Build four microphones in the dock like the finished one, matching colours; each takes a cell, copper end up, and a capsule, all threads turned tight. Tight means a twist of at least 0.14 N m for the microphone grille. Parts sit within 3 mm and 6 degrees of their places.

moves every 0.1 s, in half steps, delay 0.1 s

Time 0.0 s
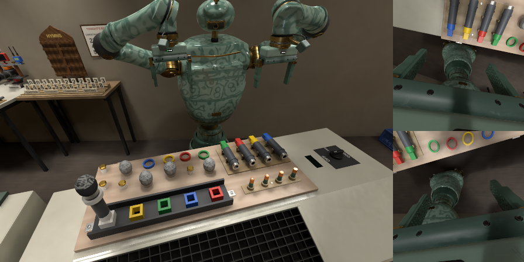C535 R479556407500600499402500480110e416527433 L568560407500600499402500480110e621518456

hold
R500494503 L500494503
R500482503e499480507 L500482503e493474510
R499466504e499460513 L499466504e491454516
R499452504e501446517 L499452504497500500500e488442519
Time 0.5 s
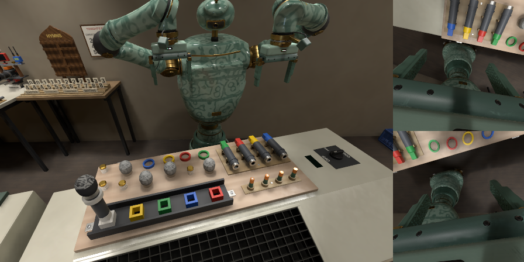C535 R479552407500600499402500480110e416522435 L568556408500600499402500480110e620513458

R499446504e505444515 L499446504e487444518
R501452501499500499500e503450514 L501450501e488450513
R500456500e503454511 L500454500e489454509
R500458500e503454508 L500460500e490458508
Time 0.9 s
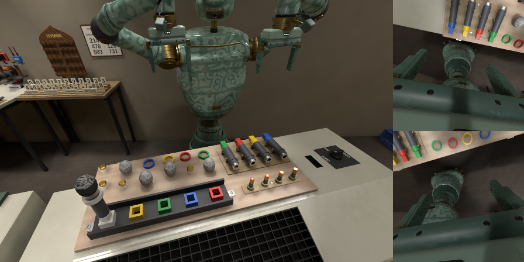C535 R479541408500600499402500480110e417511438 L568546408500600499402499480110e617502461

R499458501e503454508 L500460500e490458508
R500462500e503454508 L501462501e492460506
R500462500e503452511 L500460500e492460506
R500460500e505448513 L500460500e492460506
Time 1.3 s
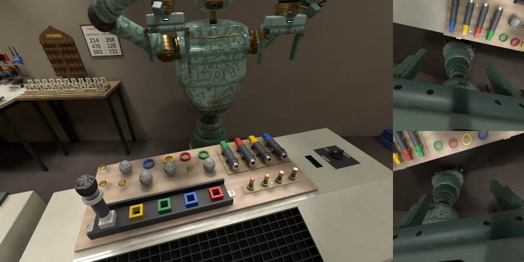C535 R479533407500600499402500480110e418501440 L568537408500600499402499480110e615493462

R500462500e503450511 L500462500e493462505
R500464500e505450510 L500466500500500500500e494464503
R500472500501500501500e502456507 L500474500e496466502
R501486499e502472504 L500486500e499480499
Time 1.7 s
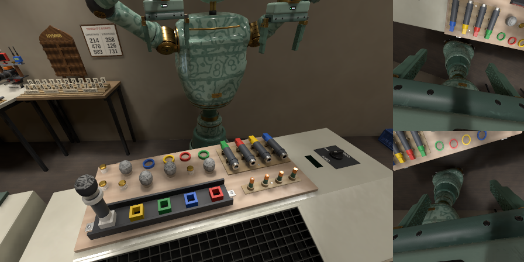C535 R478525407500600499402500480110e418491442 L568530408500600499402500480110e614485463

L500496500500500500500e499492499
Le499500499
hold
L501496501500500500500
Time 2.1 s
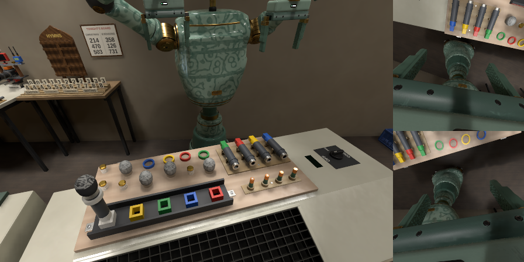C535 R479525407500600500402500480110e418489442 L568530407500600499402500480110e614485463

hold
B501497500
B504489500
B508478501
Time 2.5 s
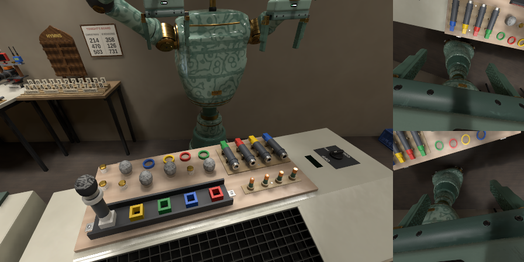C535 R478525406500600499402499480110e417489441 L568530407499600499402499480110e613484462

L491500498 B512468502
B515460502
B518452502
B521445502
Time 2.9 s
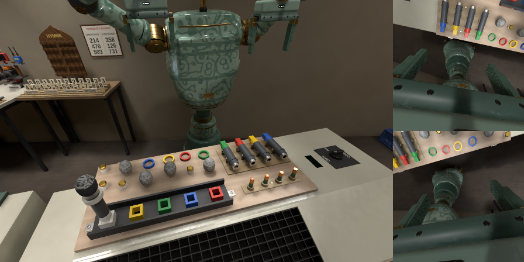C535 R463525396500600500402500479110e402489432 L553530398500600499402499479110e598485453

B523440503
B523438503
B524436502
B524437502
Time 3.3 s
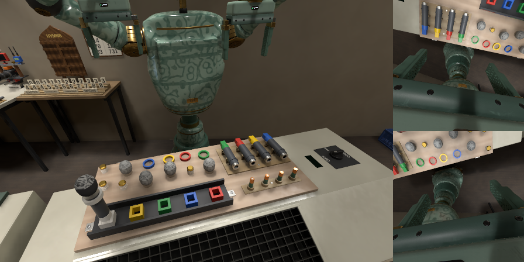C535 R440525381500600500402500479110e379489416 L530530382500600499402500478110e575485439

B523439503
B522442503
B520448502
B517455502
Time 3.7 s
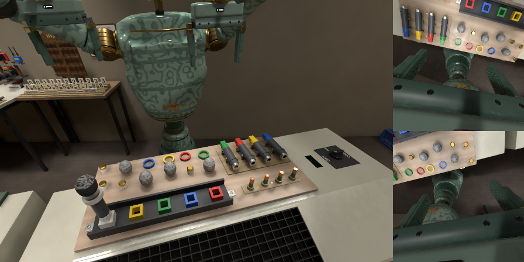C535 R418525366500600500402500478110e358489400 L508530368500600499403500478110e553484425

B513463501
B510472501
B506483501
B503493501
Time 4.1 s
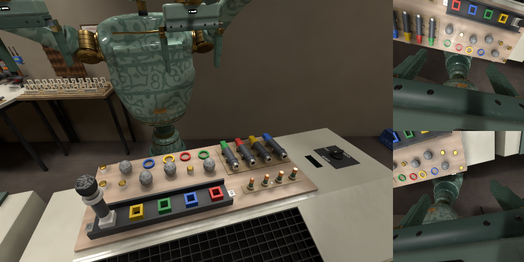C535 R407525358500600500403500477110e347489393 L497530361500600499403500477110e542484418

hold
hold
hold
hold
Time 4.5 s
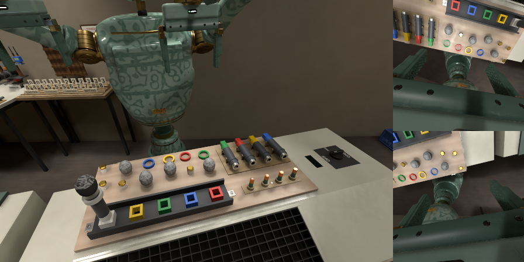C535 R409525359500600500403500477110e347489392 L498530361500600499403500477110e542484418

hold
hold
hold
hold
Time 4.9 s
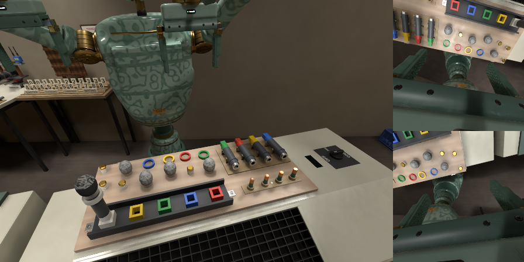C535 R408525358500600500403500477110e347489392 L498530361500600499403500477110e542484418

hold
hold
R501500501
R507502504500500497500
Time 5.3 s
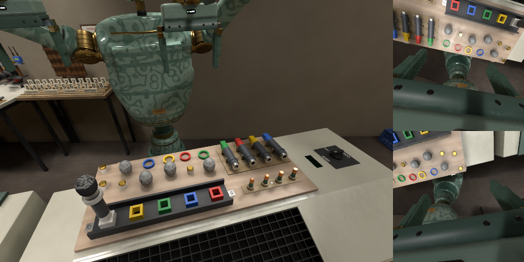C535 R408525358500600500403500477110e347489392 L498530361500600499403500477110e542484418

R513506506503500494500
R520510508505500491500e500504497
R527512511506502487500e501502499
R536514514506504484500e500504497
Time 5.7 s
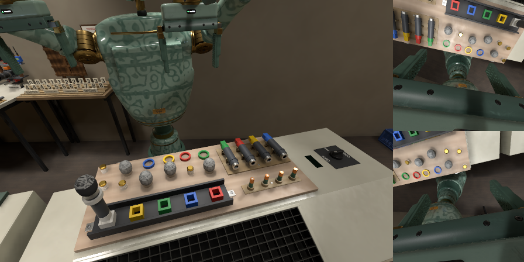C535 R412527360506600503403507478110e347490392 L498530361500600499403500477110e542485418

R543514521509504481500e500508494
R552514526513506477500e501508493
R559514530517510472500e500514492
R568512535523514469500e498516490
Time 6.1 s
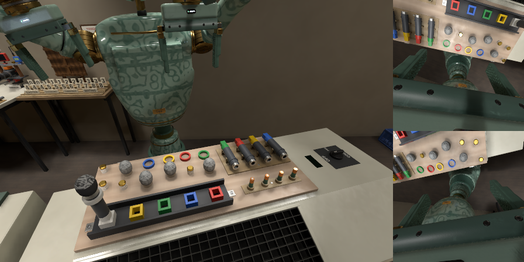C535 R423531365522597511404524484110e347492390 L498530361500600499403500477110e542485418

R574506540528516466500e499516489
R581498547534522463500e498518490
R584488550538528461500e498520490
R587478550546532461500e497522489
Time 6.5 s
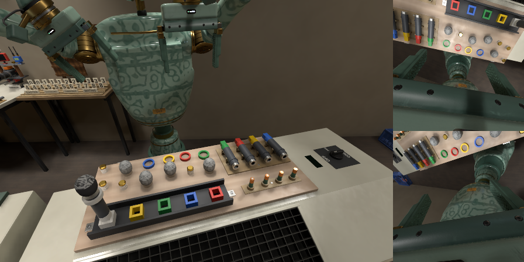C535 R440531374548584527413548507110e348495388 L498530361500600499403500477110e542485418

R587466544556538462500e497522489
R584456539566544463500e495524490
R581446527573548464500e495526490
R574442511581552468500e497528489
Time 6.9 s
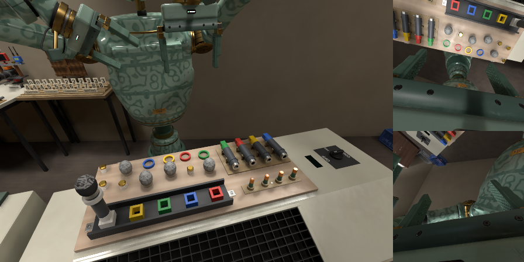C535 R460521383580547538440551562110e348500385 L498530361500600499403500477110e542485418

R565442494592556473500e497530489
R555448475598558478500e497530489
R545462454604560484500e495530490
R534480436611562488500e498530490
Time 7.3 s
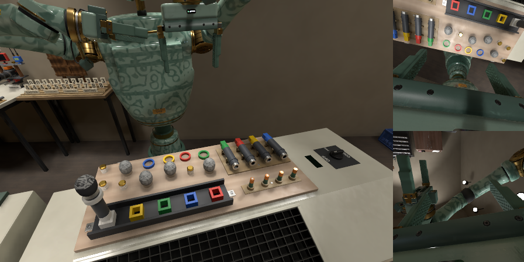C535 R471512376597511520480495598110e348505383 L498530361500600499403500477110e542484418

R523502424617562493500
R513524420619562497500
R502546421623562499500
R492564428623562501500
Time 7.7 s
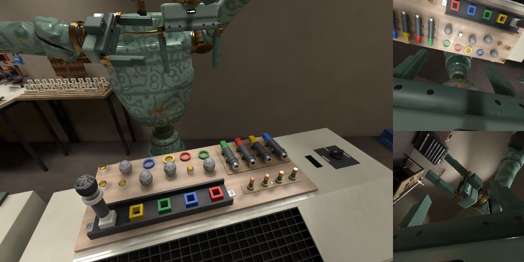C535 R474516361599507487514427567110e348510381 L498530361500600499403500477110e542484418

R484578440625562503500
R478586459619562503500e511518488
R473586476611562503500e515520487
R470584491601560505500e515518487
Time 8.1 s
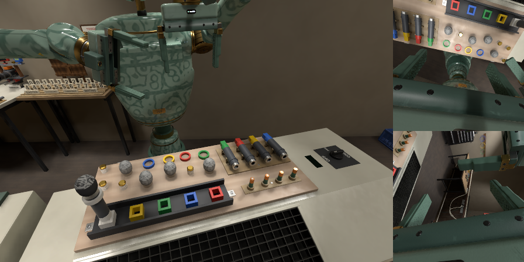C535 R470533351586533461526406478110e350514379 L498530361500600499403500477110e542485418

R466578504594558507500e516514488
R463574517584556509500e518512489
R460570529577556511500e516508488
R459562536569554514500e515506489
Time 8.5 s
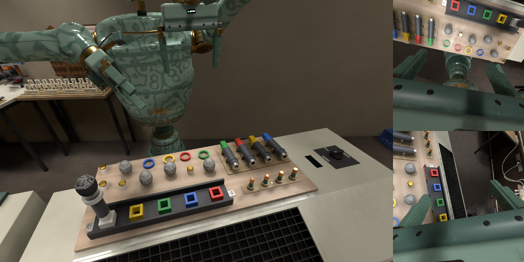C535 R462549354567563460507442419110e353517376 L498530361500600499403500477110e542484418

R459554539562550516500e518510489
R458546540553546516500e512508492
R458540543546544518500e512508492
R458530543539540519500e515506492
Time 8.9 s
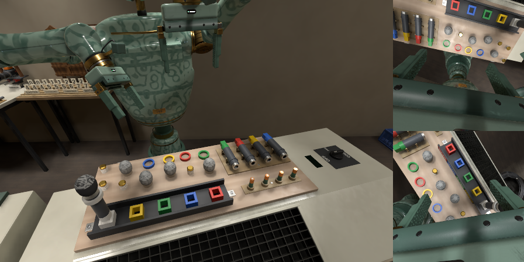C535 R454560362546584471479478405110e356519375 L498530361500600499403500477110e542484418

R461526540533534520500e512510492
R465520536529530518500e511508494
R469512531523526516500e513506495
R472510528519522515500e510508495
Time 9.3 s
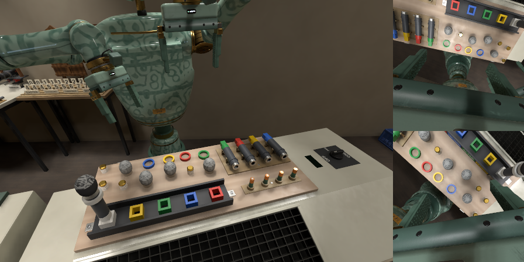C535 R445565371528595483458496410110e358521373 L498530361500600499403500477110e542484418

R476508524515518513500e507508495
R481504518512514511500e508504497
R485502513508512510500e506502497
R489502512505508507500e504500498
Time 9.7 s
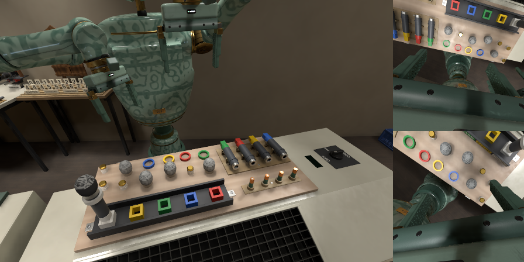C535 R441566374519597488448499414110e359523373 L498530361500600499403500477110e542485418

R493500507504504504500e503498500
R497500503e503498500
Re501504499
hold
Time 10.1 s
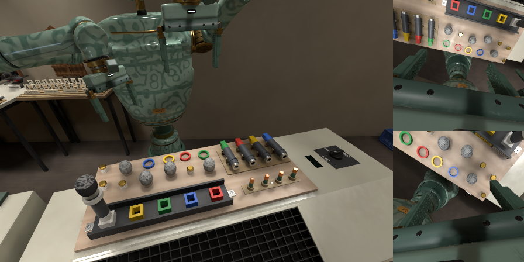C535 R441566375518598490447500415110e360523373 L498530361500600499403500477110e542485418

hold
hold
hold
hold
R500500503
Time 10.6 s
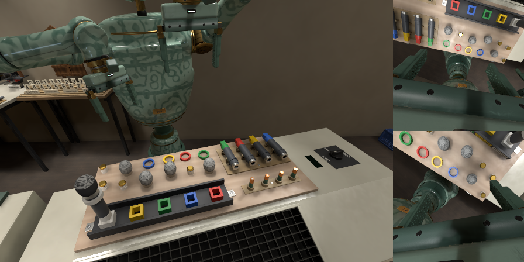C535 R441566375518598490447500415110e360523373 L498530361500600499403500477110e542485418

hold
hold
hold
L509510505501500501500
L520524510504500501492
